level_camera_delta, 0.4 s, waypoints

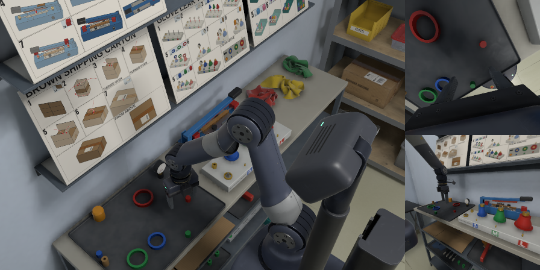R -67 1170 846, 1 100 0, 87 -1 50, 76. Base. Camera 2114, 0 71 70, 100 0 0

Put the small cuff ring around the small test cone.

R441531427499432501500 B500500500
